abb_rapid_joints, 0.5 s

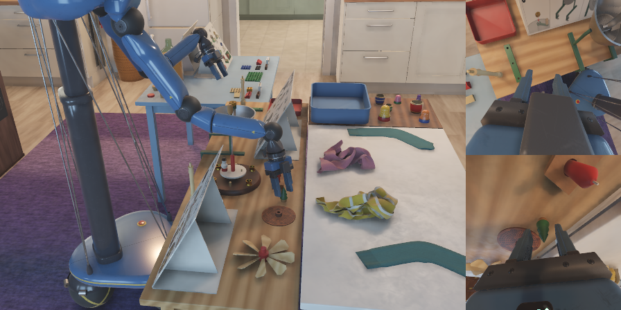R joints 41 27 58 -11 -71 40, 480 -611 44, 6 -29 -96, 98 20 0, 46. L joints 14 22 92 34 -102 -65, 600 214 221, 26 -50 -82, -89 -46 0, 44. Torso joints 702. Base. Camera -277 -1901 999, 35 81 -47, 91 -42 -4
T_ROB_R: MoveAbsJ [40.5,26.7,58.1,-11.1,-71.5,40.4], vmax, fine, tool0;
T_ROB_R: g_MoveTo 46.1;
T_ROB_L: MoveAbsJ [13.5,21.9,92.4,34.2,-102.4,-64.7], vmax, fine, tool0;
T_ROB_L: g_MoveTo 43.6;
Set_torso [701.6];
Set_base [0.0,0.0,0.0];

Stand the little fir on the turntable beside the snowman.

T_ROB_R: MoveAbsJ [40.5,28.3,50.5,-11.5,-65.7,41.6], vmax, fine, tool0;
